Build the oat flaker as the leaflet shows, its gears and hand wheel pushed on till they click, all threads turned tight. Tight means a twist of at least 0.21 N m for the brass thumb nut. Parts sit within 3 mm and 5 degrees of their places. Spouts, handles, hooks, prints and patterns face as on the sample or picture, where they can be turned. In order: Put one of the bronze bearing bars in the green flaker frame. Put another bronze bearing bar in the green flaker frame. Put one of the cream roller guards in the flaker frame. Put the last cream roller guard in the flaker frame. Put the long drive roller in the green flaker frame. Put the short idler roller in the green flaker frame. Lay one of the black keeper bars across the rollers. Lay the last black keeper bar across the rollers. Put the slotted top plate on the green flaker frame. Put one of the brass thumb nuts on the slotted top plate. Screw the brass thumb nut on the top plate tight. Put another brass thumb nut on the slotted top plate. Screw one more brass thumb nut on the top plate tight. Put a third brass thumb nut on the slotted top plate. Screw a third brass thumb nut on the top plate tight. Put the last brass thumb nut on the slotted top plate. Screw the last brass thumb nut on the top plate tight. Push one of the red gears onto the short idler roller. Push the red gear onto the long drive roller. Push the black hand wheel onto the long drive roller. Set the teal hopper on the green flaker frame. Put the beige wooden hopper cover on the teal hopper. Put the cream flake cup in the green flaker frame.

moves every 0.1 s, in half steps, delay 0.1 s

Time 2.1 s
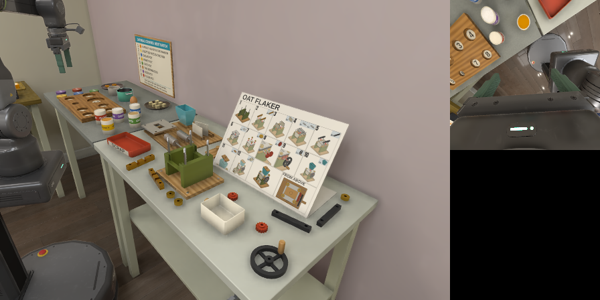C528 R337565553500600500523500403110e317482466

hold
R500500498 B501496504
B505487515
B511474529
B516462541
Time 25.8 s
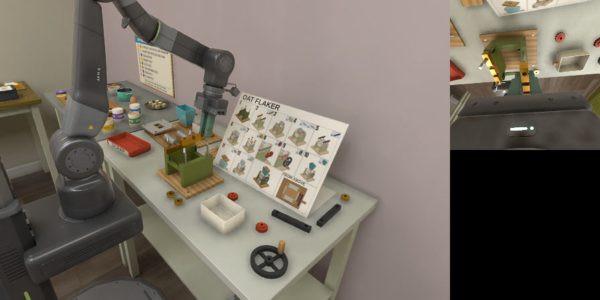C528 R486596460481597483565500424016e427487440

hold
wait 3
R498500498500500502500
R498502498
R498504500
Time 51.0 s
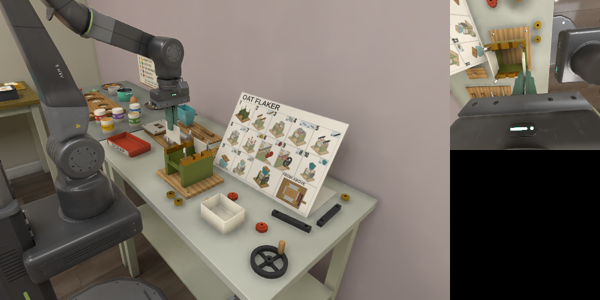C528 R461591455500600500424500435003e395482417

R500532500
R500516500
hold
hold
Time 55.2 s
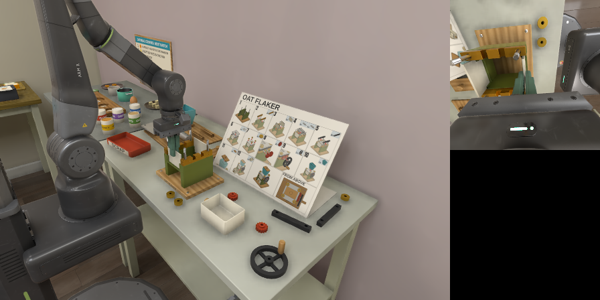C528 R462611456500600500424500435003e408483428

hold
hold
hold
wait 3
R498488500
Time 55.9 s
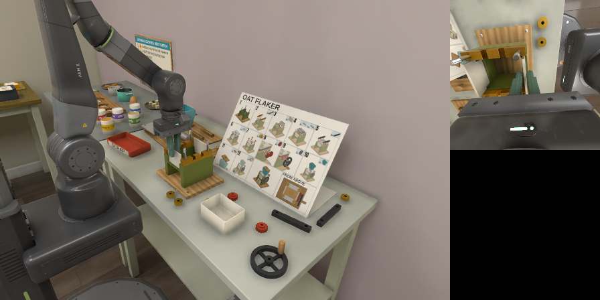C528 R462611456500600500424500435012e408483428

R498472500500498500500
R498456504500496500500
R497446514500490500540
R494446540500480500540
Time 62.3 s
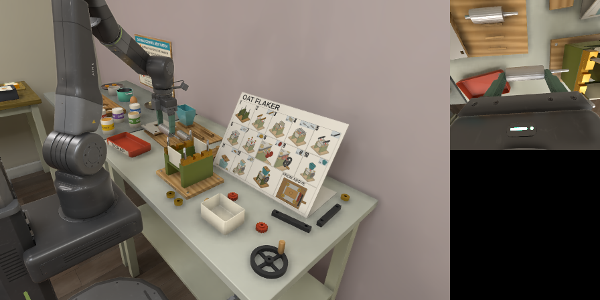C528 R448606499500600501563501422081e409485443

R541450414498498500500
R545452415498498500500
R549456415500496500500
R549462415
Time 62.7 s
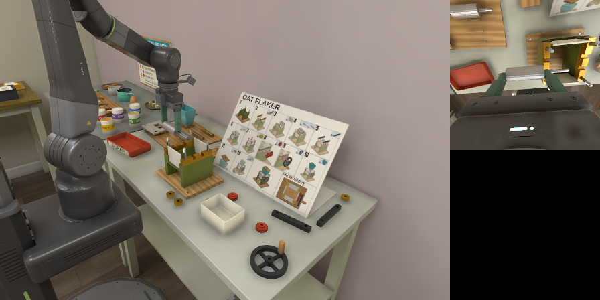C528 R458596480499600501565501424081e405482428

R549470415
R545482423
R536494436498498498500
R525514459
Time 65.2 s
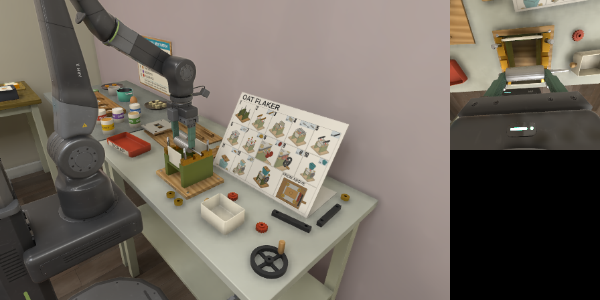C528 R469603462500600500566500425081e408483428

R498506498
R500506498
R500504500
R500504500
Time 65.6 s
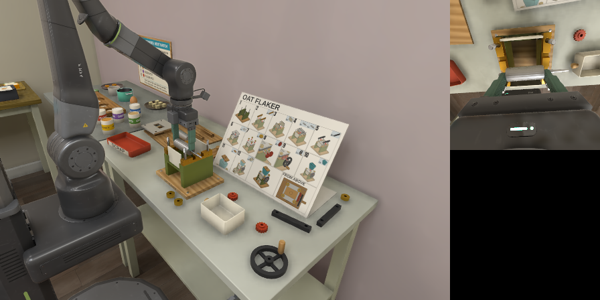C528 R469605461500600500566500425081e409483429

R498506500
R498506500
R498506500
R500506500
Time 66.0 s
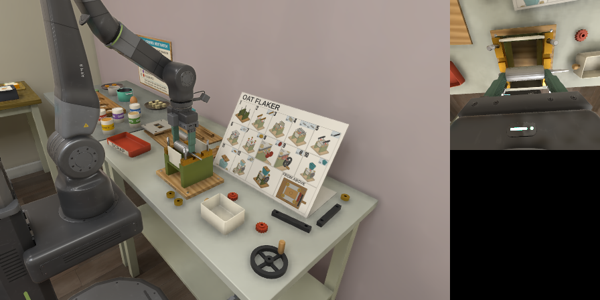C528 R469607462500600500566500425081e410483431

R500506498
R498506498
R498504500
R500502500
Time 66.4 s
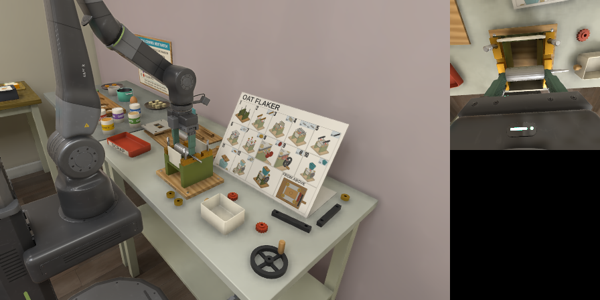C528 R469609462500600500566500425081e412483432

R500500500
hold
hold
R498500500500502500510
R498500500500502500507
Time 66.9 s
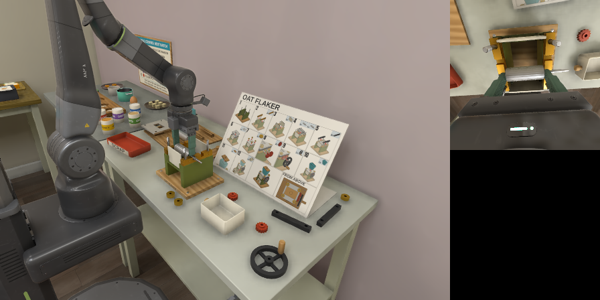C528 R469609462500600500566500424081e412483432

hold
hold
hold
hold
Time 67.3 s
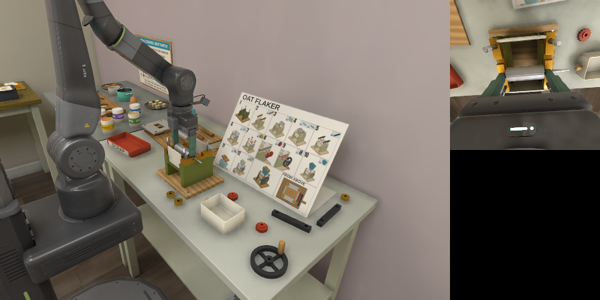C528 R469609462500600500565500424088e412483432

hold
hold
R500486498
R500472502
R503466518
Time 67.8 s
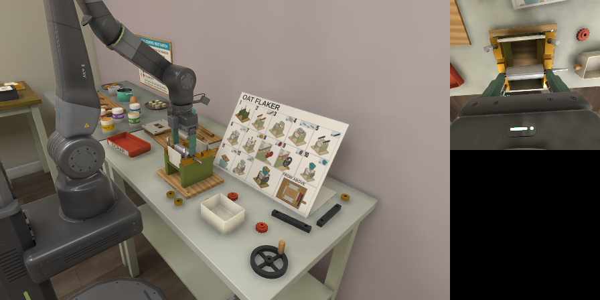C528 R469606462500600500565500424088e410483430

R506468538500500500510
R510478569
R512488593500502500500
R512496605
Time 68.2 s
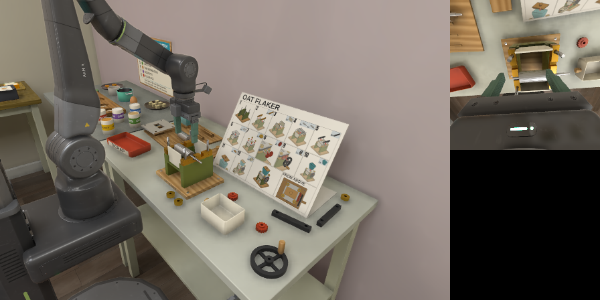C528 R471601476500600500565500424089e412484435

R505504607500502500500
R498510606502504500500
R490514606502504500500
R484518605
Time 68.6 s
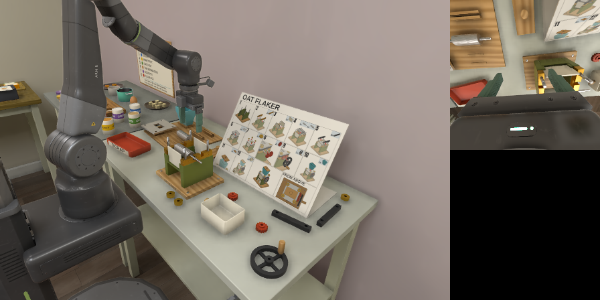C528 R471603500500600500563500422098e418487449

R478524603502502500500
R470530598502504500500
R466536594
R466542590502502500500
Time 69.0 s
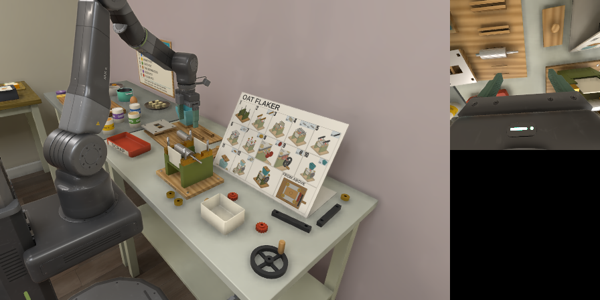C528 R465610522500600500561500421098e420493465

R469548586
R473554575
R478554557
R488544531
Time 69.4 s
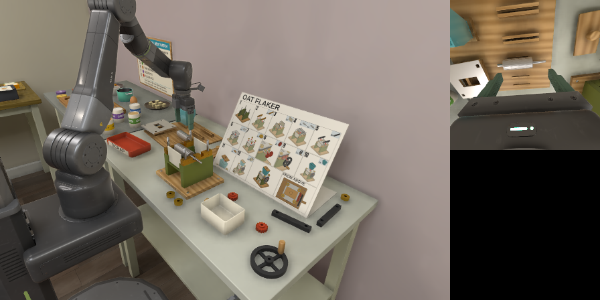C528 R459622539500600500561500420098e421502480

R496532508500502500500
R500514498
R500502498502500500500
hold
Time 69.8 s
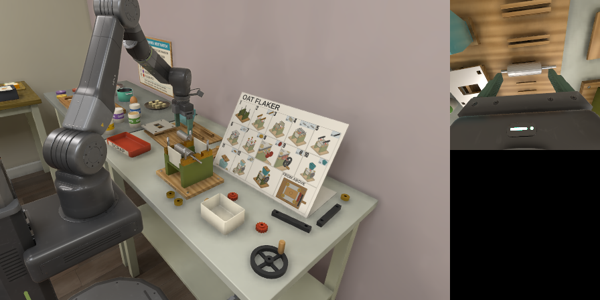C528 R458626541500600500560500420098e422504483

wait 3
R500498496
R500498494
hold
hold
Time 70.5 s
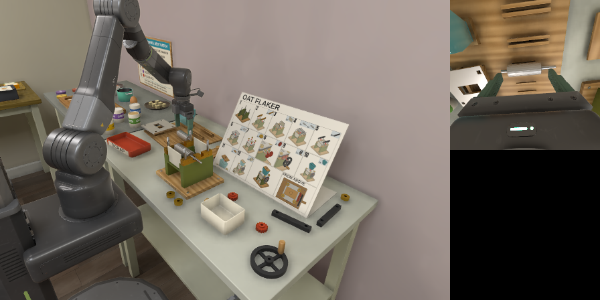C528 R458626540500600500560500420098e422504483

R500498498
hold
R498502498
R498508498500498500500
R498514500
R498520500500498500500
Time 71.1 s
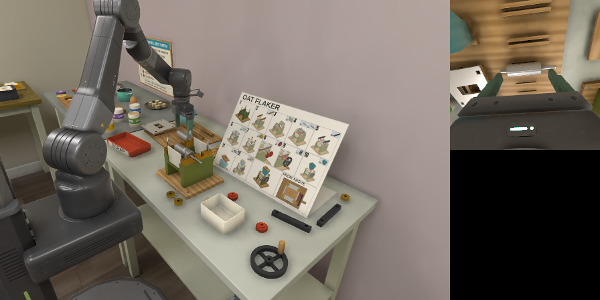C528 R458628540500600500561500421098e422505484

R498520500
R498514498
R498508496
hold
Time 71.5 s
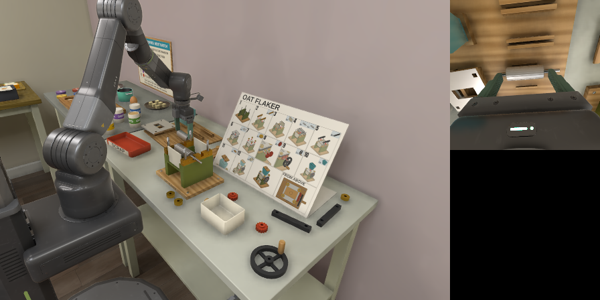C528 R458632541500600500561500421098e422507486

R500500498
R500498498500500500460
R500498498500500500460
R500498498500500500460
hold
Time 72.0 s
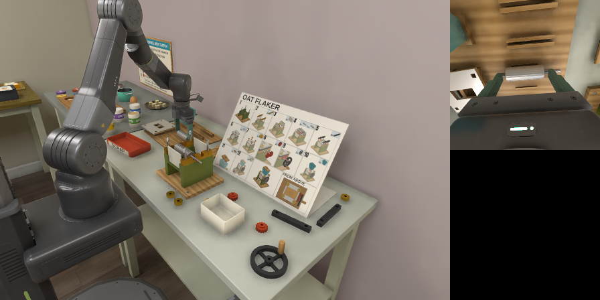C528 R458632541500600500561500421096e422507487

R500498498500500500460
R500498498500500500490
R500498498500500500490
R500498498502500500490
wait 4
R500486498
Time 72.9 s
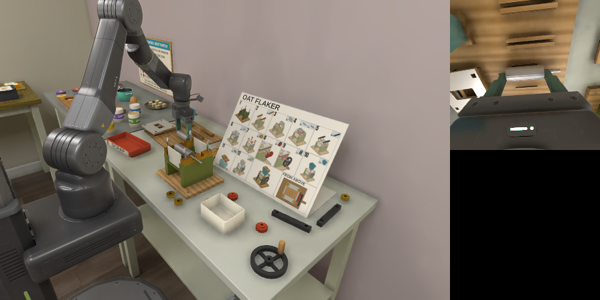C528 R458632541500600500561500421081e422507487

R500472494
R507456478500500500500
R514440463
R521430445500498500500
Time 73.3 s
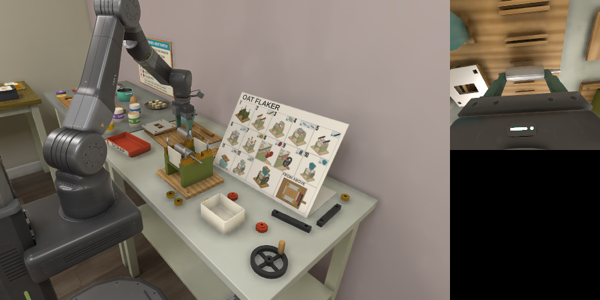C528 R460624537500600500561500421081e422502480

R526426429
R529426422
R531428420500498500500
R529430418
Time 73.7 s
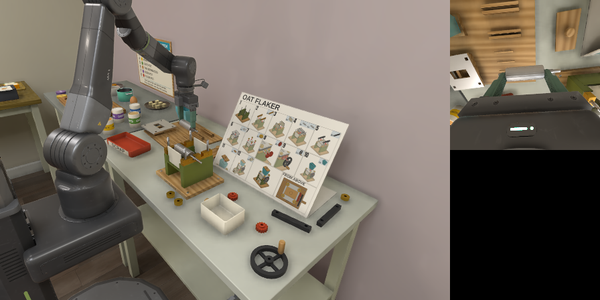C528 R466608521500600500562501422081e421493463

R525432415
R523438413500498498500
R520444407
R516450403498498500500
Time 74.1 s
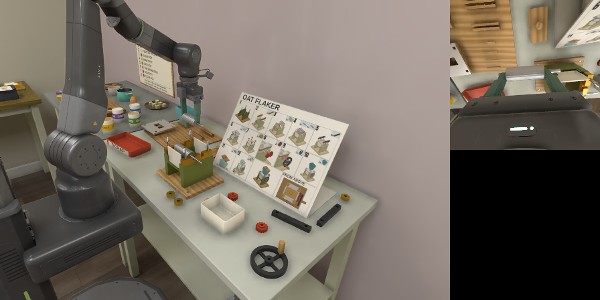C528 R471595502500600501563500423081e416486446

R514456401
R512466397500498500500
R508478394500498500500
R508496402498498500500
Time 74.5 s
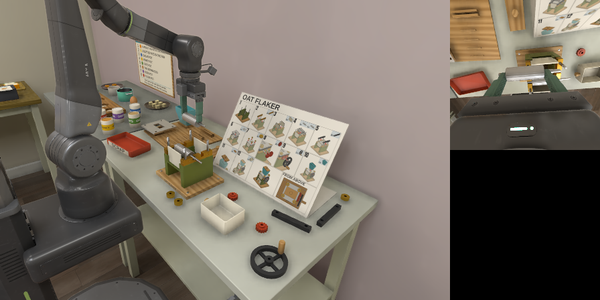C528 R474589479500600501565501424081e410483431

R507512418
R505534448
R501548476
R500544492
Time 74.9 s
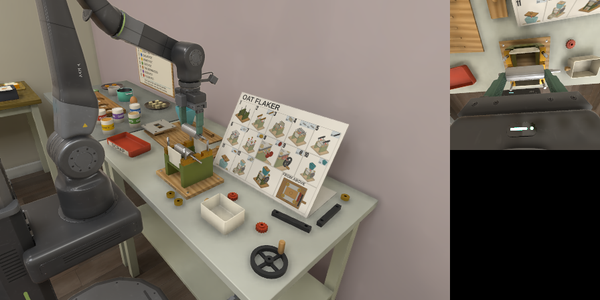C528 R475596467500600500565500424081e410483430

R500530498
R498512500
R498500500
hold
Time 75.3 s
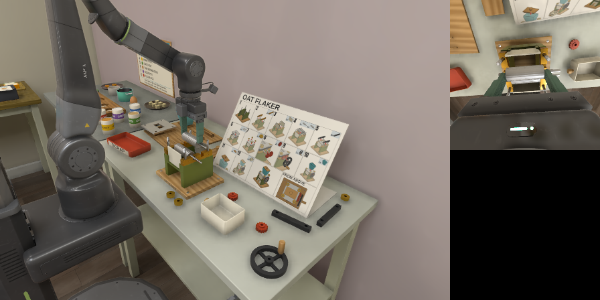C528 R475600467500600500565500424081e412483432

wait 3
R498498500
R498498502
hold
hold
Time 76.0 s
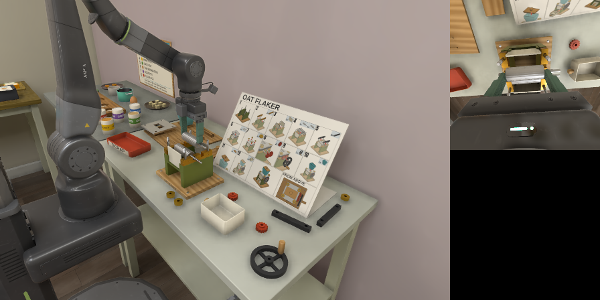C528 R475600467500600500565500424081e412483432

hold
R498498498
R498500498500498500500
R498502498
R500504500
R500504500
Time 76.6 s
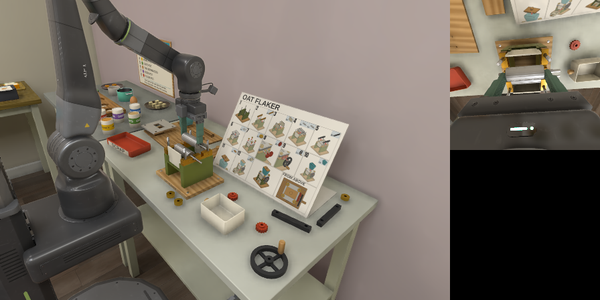C528 R475601467500600500566500424081e413483433

R498504500
R498506498
R500506498
R500506500
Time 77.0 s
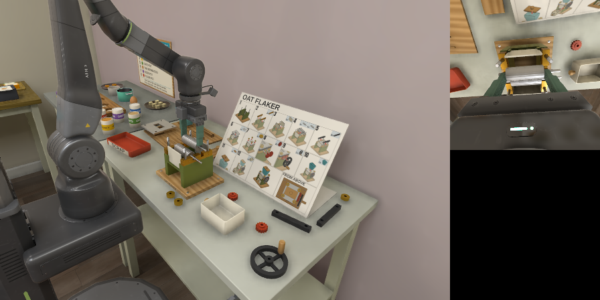C528 R475603467500600500566500424081e414484434

R498504500
R498504500
R498506498
R498506498
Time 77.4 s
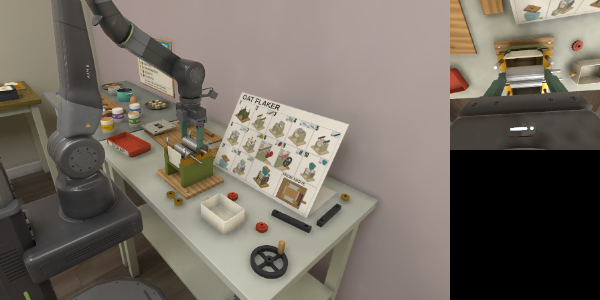C528 R475605467500600500566500424081e415484435

R498506500
R498506500
R500506500
R500504500
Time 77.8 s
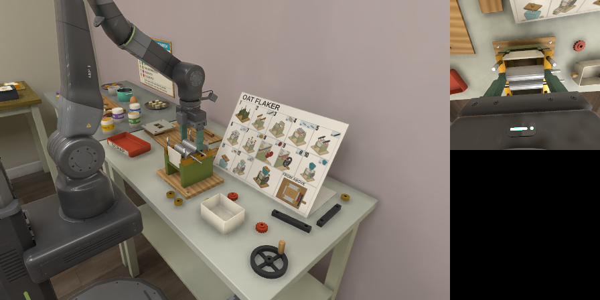C528 R475608467500600500566500424081e417484436

R500504500
R498502498
R498500498
hold
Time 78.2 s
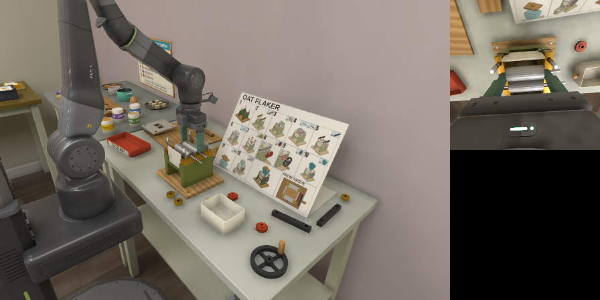C528 R475609467500600500566500424081e417485437

hold
R500500500500500500510
R500500500500500500507
hold
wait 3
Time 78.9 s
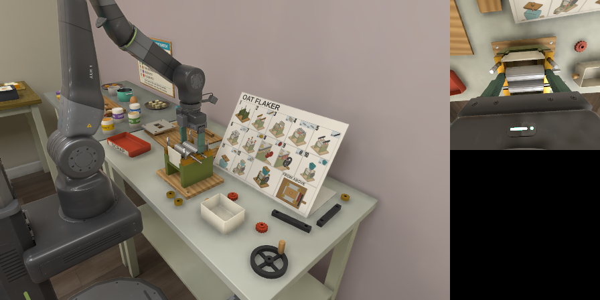C528 R475609467500600500566500425088e418485437

hold
hold
R498488500
R500476498
R507472486
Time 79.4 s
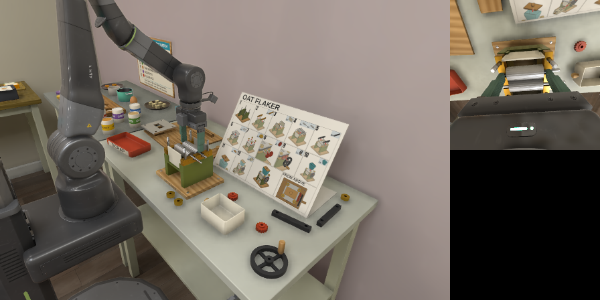C528 R475607467500600500566500425088e416484436

R520474473500502498500
R537482454500508500500
R554490437500516500500
R567498428500526500500
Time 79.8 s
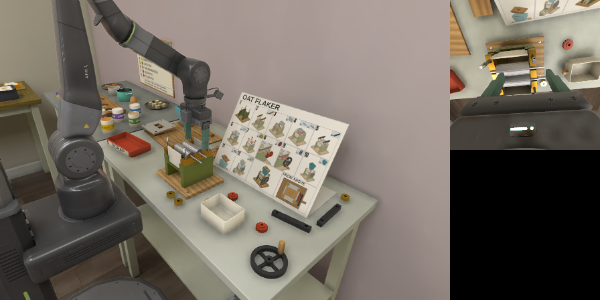C528 R483603457500600500561500420088e417484433

R571506426500534500460
R574512430500540500460
R578516433498544498460
R580520435498548498500
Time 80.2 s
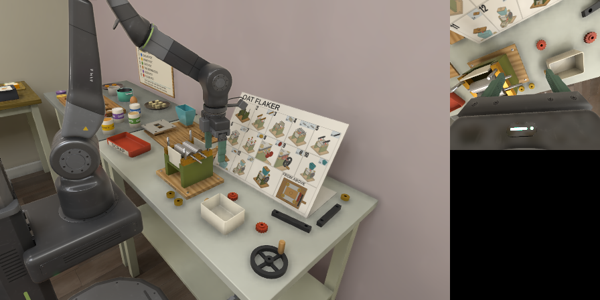C528 R499605442500600500535500406073e429487432

R580522439500550500461
R582524441500552500500
R582526443498552498500
R582530445498550498500
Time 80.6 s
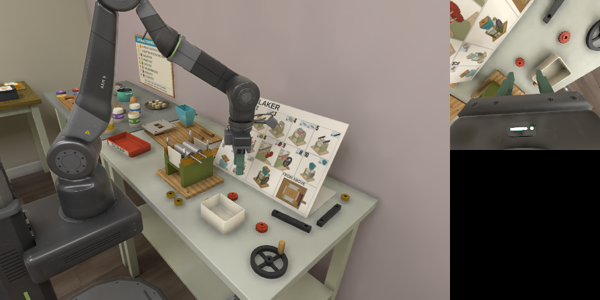C528 R518610428500600500496500400034e446493431

R581530447498550498500
R581532449500548498500
R581534451500546498500
R579538451500542500500
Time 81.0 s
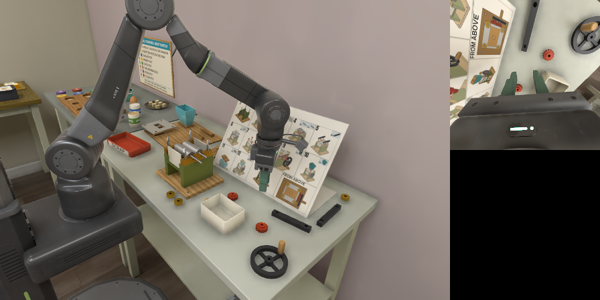C528 R536618417500600500460500408034e463502427

R575540454500536500500
R564544462498528498500
R548544471498520498500
R525536485500512498500
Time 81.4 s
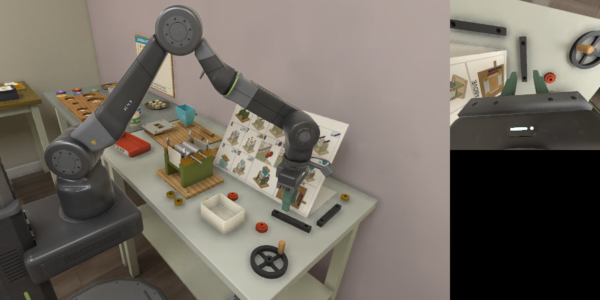C528 R551628408500600500441500420034e478514423

R506526494
R498512500
hold
hold
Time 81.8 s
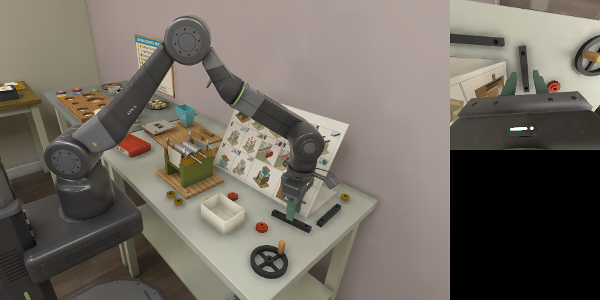C528 R552632407500600500439500421034e480517423

hold
hold
R496498502
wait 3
R494508502
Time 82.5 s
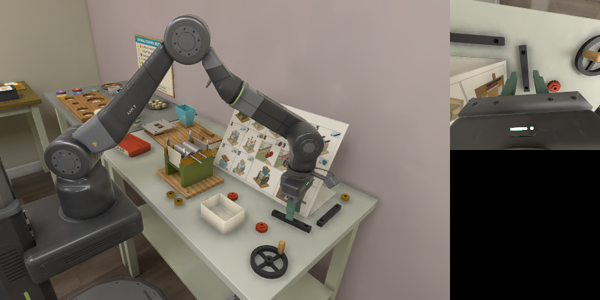C528 R552632407500600500439500421034e480516423

R492518504500502500500
R494522504
R498518500
R498510500
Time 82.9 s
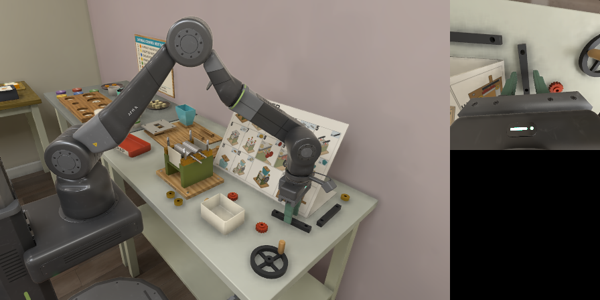C528 R551636408500600500438500421034e481518423

R498502500
hold
R498498500500500500466
hold
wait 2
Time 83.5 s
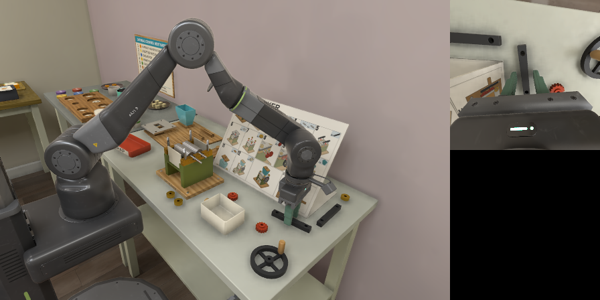C528 R551637408500600500438500421030e482519423

hold
hold
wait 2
R496486500
R494474504500498500500
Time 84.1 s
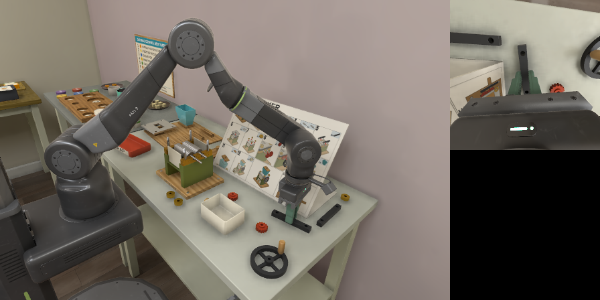C528 R551636408500600500438500421015e481518423

R479464515500492500500
R460460526500484500500
R442452538500474500500
R427448550500466500500
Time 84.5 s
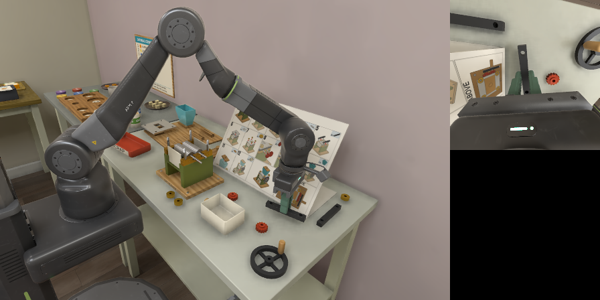C528 R544628413500600500448500414015e473510426

R421448553500460500500
R419448551500456500500
R419448551500452502500
R417448551500448502500
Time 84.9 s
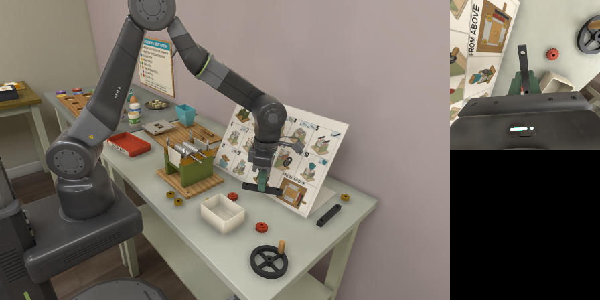C528 R526616425500600500480500402015e455497430

R417448549500446500500
R417446549500446500500
R417446549500448502500
R417448549502448502500
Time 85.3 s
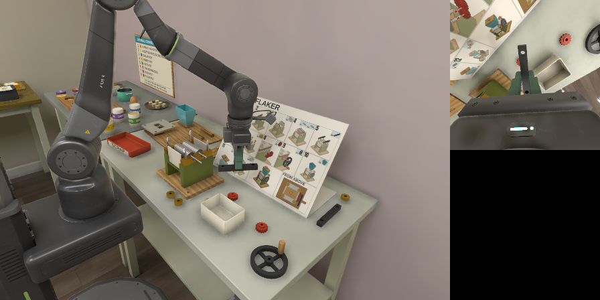C528 R508605436500600500521499402015e435488432

R419450549502450500500
R417452551500454500500
R419458553500460502500
R423466551500466502500
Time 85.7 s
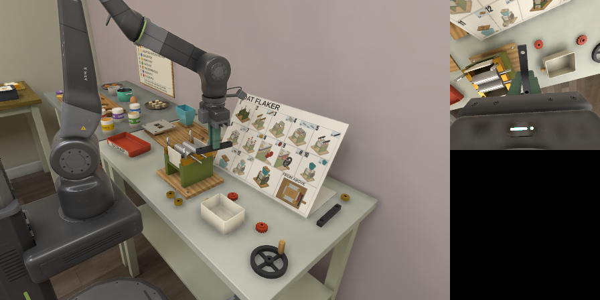C528 R490595447501600500554500416015e416483429

R437480544500476502500
R454496535502484500500
R475510520502492500500
R492518507
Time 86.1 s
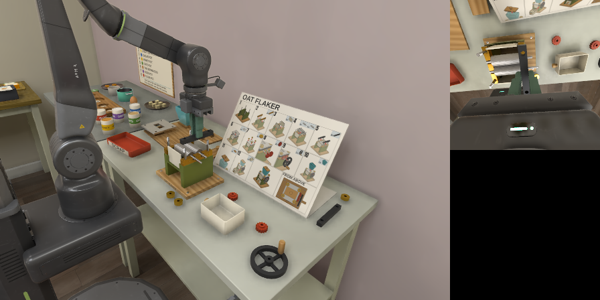C528 R479593455501600500565500424015e408482426

hold
R500504500500500500500
hold
hold
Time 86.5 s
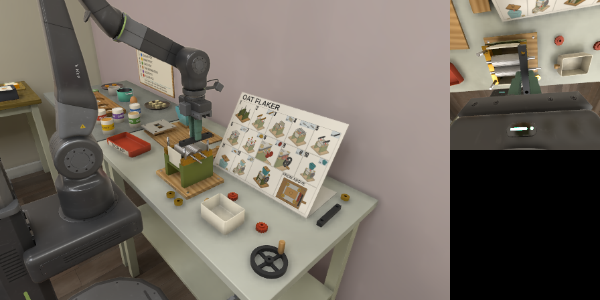C528 R479595455500600500565500424015e409483427

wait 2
R502500500
hold
R502500498
hold
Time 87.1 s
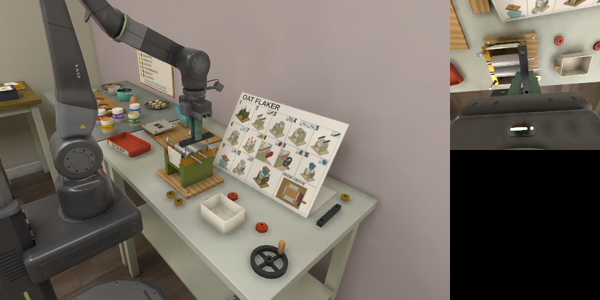C528 R480595455500600500565500424015e409483427

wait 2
R498500500
R498502500
R498506500500500502500
R498508500
